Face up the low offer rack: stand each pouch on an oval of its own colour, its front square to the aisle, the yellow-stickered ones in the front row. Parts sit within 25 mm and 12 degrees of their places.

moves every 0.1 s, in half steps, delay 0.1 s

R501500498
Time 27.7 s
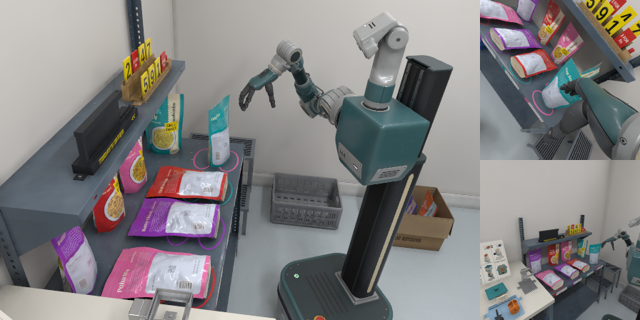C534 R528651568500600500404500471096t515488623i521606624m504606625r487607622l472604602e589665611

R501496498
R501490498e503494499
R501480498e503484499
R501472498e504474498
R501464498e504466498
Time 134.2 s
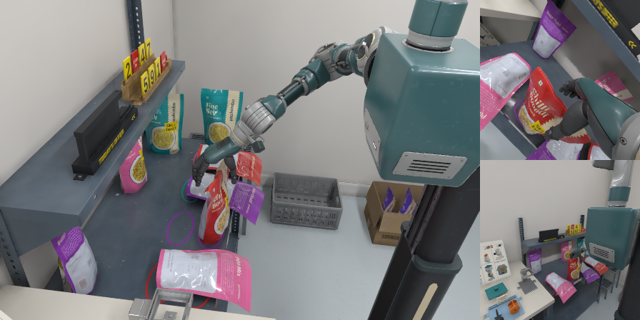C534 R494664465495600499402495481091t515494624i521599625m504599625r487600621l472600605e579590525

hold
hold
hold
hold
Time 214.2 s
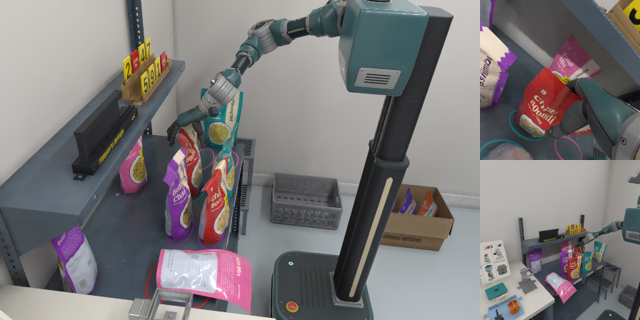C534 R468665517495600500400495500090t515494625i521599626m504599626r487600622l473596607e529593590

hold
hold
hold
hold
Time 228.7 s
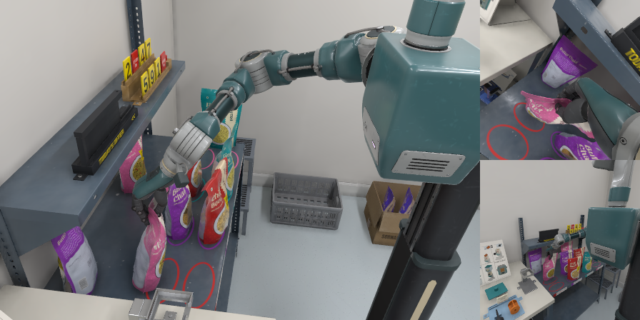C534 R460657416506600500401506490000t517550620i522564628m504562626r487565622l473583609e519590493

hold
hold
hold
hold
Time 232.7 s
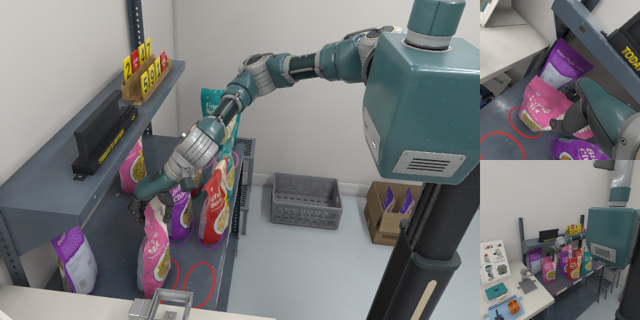C534 R459659417497600499401496490045t514514624i521575624m504574625r488572622l472577609e521592494

R501540498501516503500t501491500i500511501m500513500r500514500
R500544500502518501500t500494500m500507500r500509500
R501542498501516498500e497522477
R500532500500514500500
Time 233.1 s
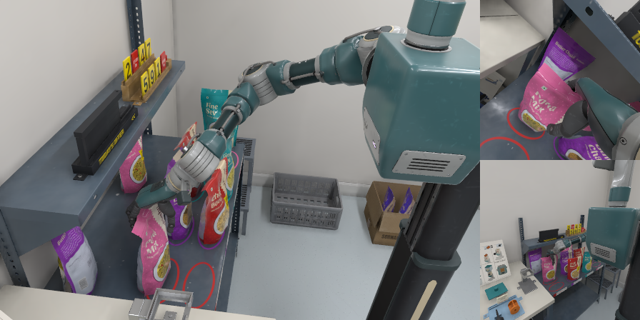C534 R458666417495600500400495502070t515504624i521589625m504589625r488589622l472591608e522598491

R501518498
hold
hold
hold
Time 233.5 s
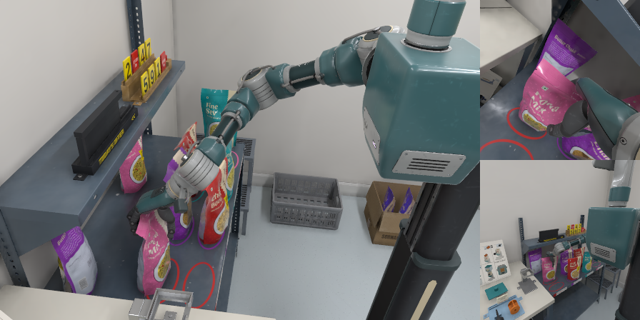C534 R458670417495600500400495506070t515504624i521589626m504589625r488590622l472591608e522600489

hold
R500498500
hold
hold
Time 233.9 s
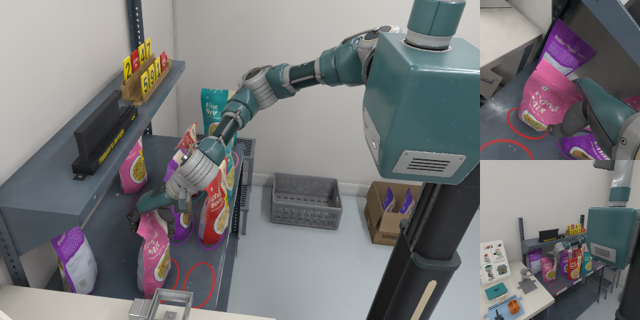C534 R458670417495600500400495506070t515504624i521589626m504589625r488590622l472591608e522600489

hold
Rt500504500i500497500m500496500r500496500l500497501
Rt500520500i500485500m500488500r500486500l499499500
Rt498523501i503493502m499491502r499487500l499499500
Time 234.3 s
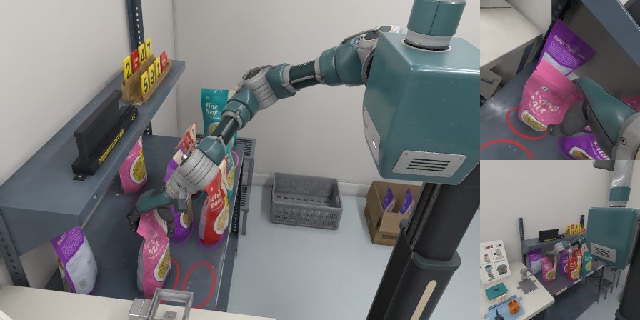C534 R458669417495600500400495506066t515506624i521587626m504587626r488587622l472590609e522600489

Rt501531497i502493502m500491502r499488500l499499500
Rt503530494i501493501m500491501r500489500l500497500
Rt505529492i500492501m500489500r501490500l501496500
Rt504521493i499491500m500488499l501496500
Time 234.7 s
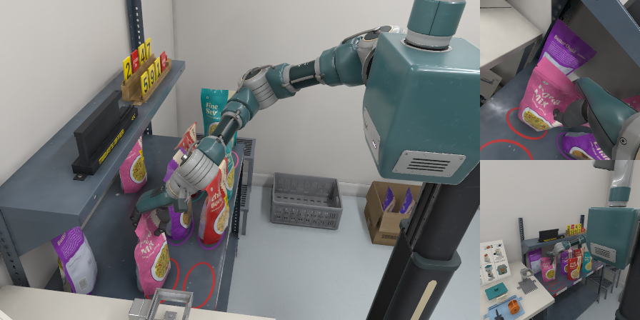C534 R458669417495600500400495506020t516540622i523576628m503574627r487571622l471587609e522600489

Ri499490500m501488498l501497500
R501498498i499488499m501490498r500497499
Ri499487498
Ri499486497m500494498
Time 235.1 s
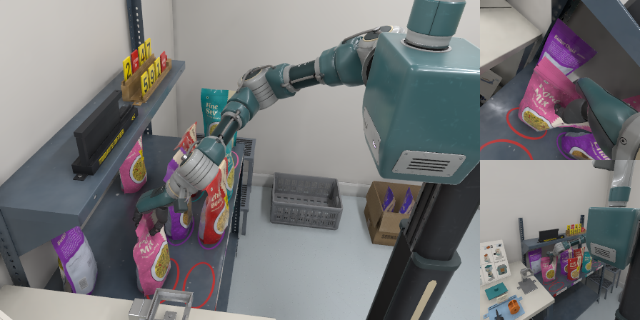C534 R458670417495600500400495506004t518548621i522569628m504565627r487567622l472583609e522600489

Ri499487497
Ri499488497
Ri499489498
Rt501510495
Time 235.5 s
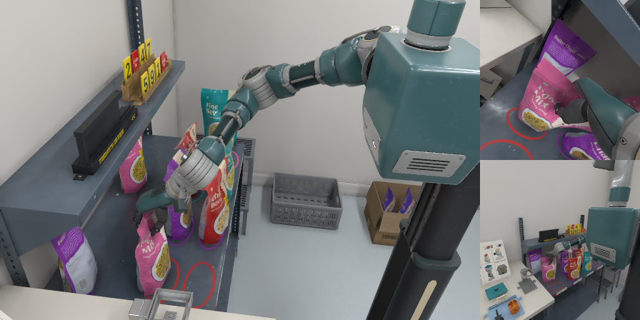C534 R458669417495600500400495506001t518548621i522565628m504563626r487566622l472583609e522600489

R501494498
R501482498
R502464497503500499500
R502444497
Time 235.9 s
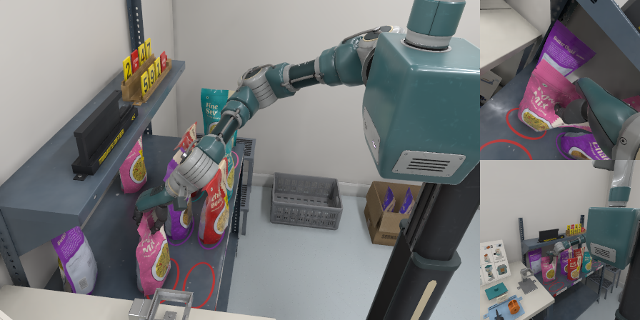C534 R458668418495600500400495506001t517547621i522564628m504563626r487566622l472583609e522599489

R503424495e490466513
R507408497e490456517
R513392494e488450519
R519374493e487444518
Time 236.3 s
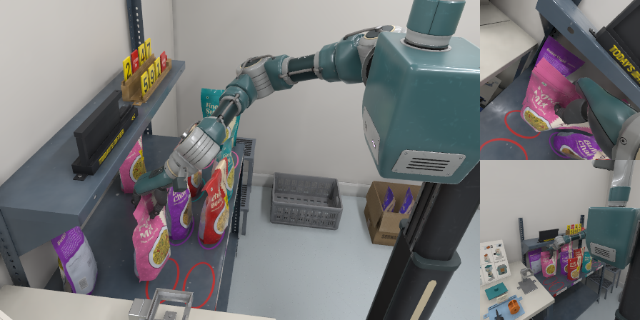C534 R459653417495600501400495506001t517547621i522564628m504563626r487566622l473583609e520593491

R526360492e487438520
R529352492500498500500e488436516
R532350494e489432514
R534354498e490428513
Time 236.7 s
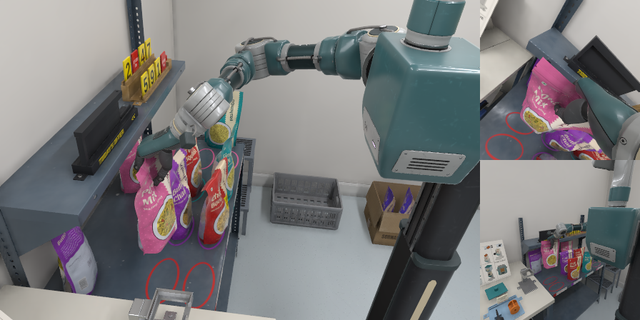C534 R463626417495600501400495505001t518547621i522564628m504563626r487566622l473583609e518582495

R542366512
R555388533500498500500
R565414563
R563444593
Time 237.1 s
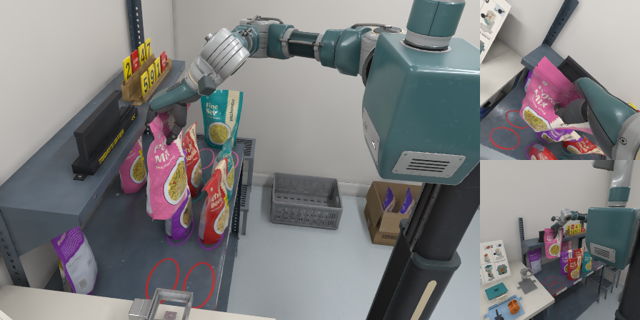C534 R472602421494600501400494504001t518547621i522564628m504563626r487566622l473583609e518569499

R553466617
R537484635e631486604
R526492645e651484598
R519494648500498500500
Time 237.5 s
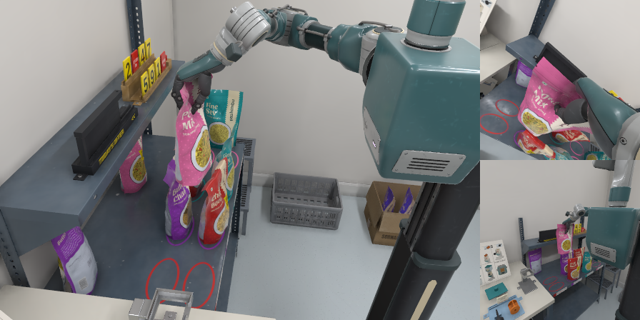C534 R482596446495600501400495504001t518547621i522564628m504563626r487566622l473583609e538566518

R514494645
R503494640
R487494633502500501500
R460496619
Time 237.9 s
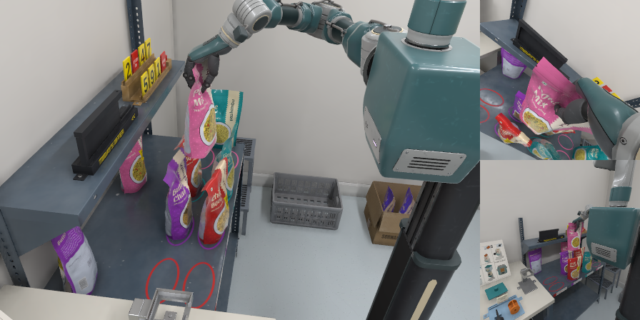C534 R483596475495600500400495503001t518547621i522564628m504563626r487566622l473583609e568563530

R444496599
R442496572
R458496545
R481496519
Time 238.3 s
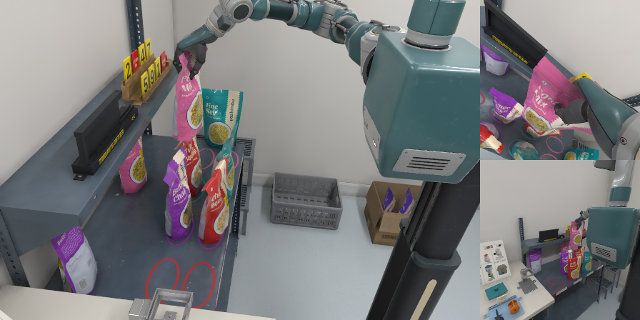C534 R473596494496600500400496503001t518547621i522564628m504563626r487566622l473583609e573562531

hold
hold
hold
hold
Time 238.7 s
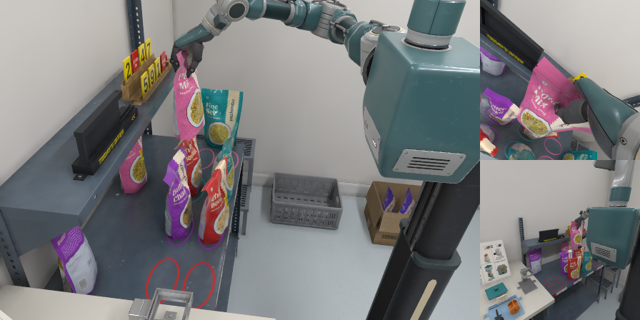C534 R471596495495600501400495503001t518547621i522564628m504563626r487566622l473583609e572563531

B500498500
B500493500
R502496497 B500486499
B500478498
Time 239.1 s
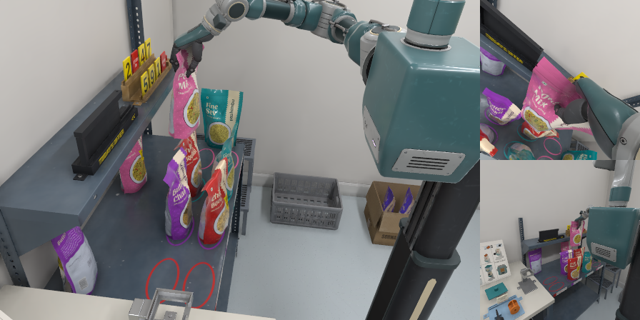C534 R471596496495600501400495503001t518547621i522564628m504563626r487566622l473583609e572563532

B500471498
B499465498
B499461498
B499457497
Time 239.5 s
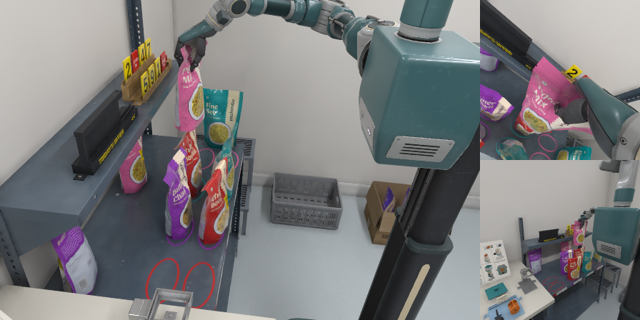C534 R473596509495600501400495504001t518547621i522564628m504563626r487566622l473583609e574563543

B500453497
B500451497
B500449497
B499449497
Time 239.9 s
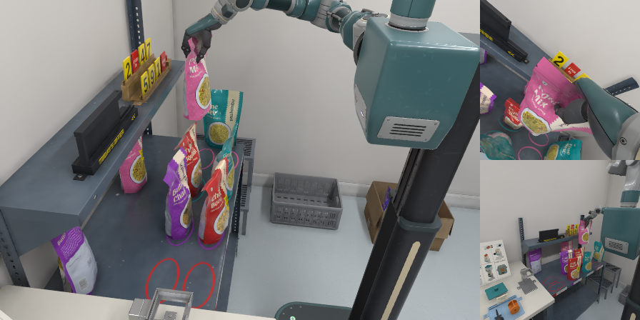C534 R475596526495600501400495505001t518547621i522564628m504563626r487566622l473583609e576563561

B499450497
B499453497
B500456497
B500459497
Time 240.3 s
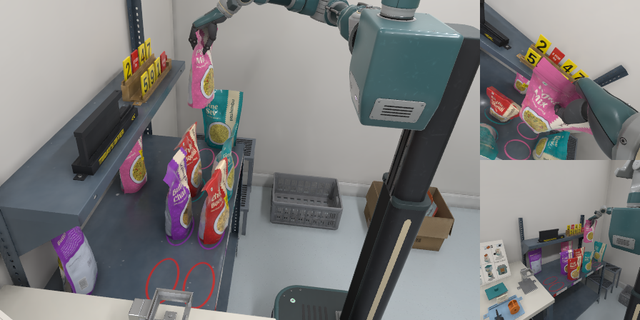C534 R478596550495600501400495506001t517547621i522564628m504563626r487566622l473583609e579563581

B500464497
B499470498
B499477499
B500483499
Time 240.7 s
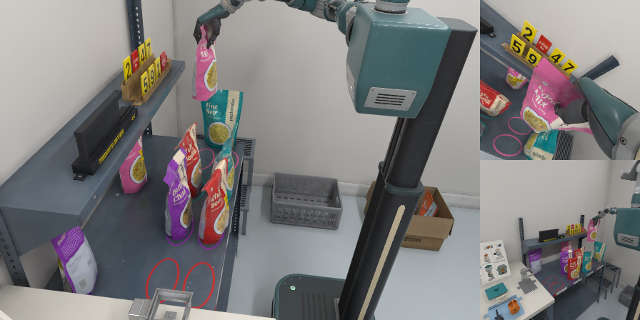C534 R480596565495600501400495506001t517547621i522564628m504563626r487566622l473583609e582563596

B500490499
hold
hold
hold
